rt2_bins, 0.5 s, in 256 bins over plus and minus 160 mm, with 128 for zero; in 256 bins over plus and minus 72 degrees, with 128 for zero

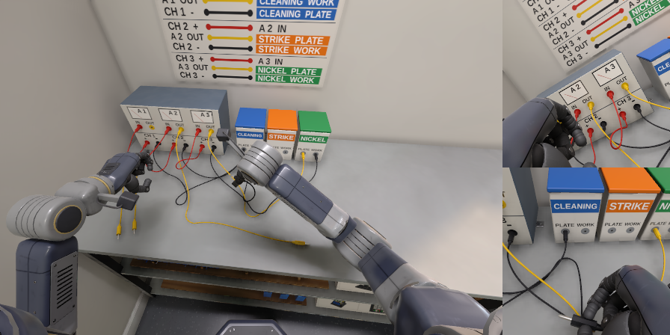R 505 37 120, 9 48 -87, 84 -51 -19, 0, tips 17 35 106, 19 56 108, 7 44 63, -10 43 56, -22 42 51. L 472 271 180, 47 -15 -87, -88 0 -48, 10, tips 18 -29 107, 18 -65 108, 6 -44 74, -10 -40 66, -21 -39 60. Base. Head 0 46. Camera 114 1 582, 70 0 -72, 0 -100 0

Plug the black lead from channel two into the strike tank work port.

0 167 52 96 132 136 71 255 128 126 129 128 130 130 128 128 129 128 127 129 128 127 129 128 128 128 128 128 128 229 128 128 128 128 128 128 128 128 128 128 128 128 128 128 128 128 128 128 128 128
